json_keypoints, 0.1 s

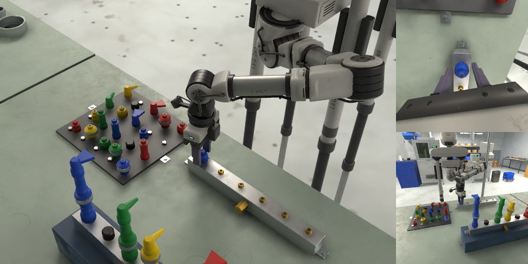R 595 30 56, -1 1 -100, -96 -27 0, 46. Base. Camera 1262 645 966, -54 -51 -67, -69 73 0
{"arm": {"points": [595.5, 28.4, 176.4, 626.6, 38.3, 56.3, 563.1, 20.8, 56.5]}, "base": [0.0, 0.0, 0.000]}

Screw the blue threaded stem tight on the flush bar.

{"arm": {"points": [595.6, 28.6, 176.4, 607.4, 33.2, 56.4, 582.6, 26.3, 56.5]}, "base": [0.0, -0.1, 0.000]}
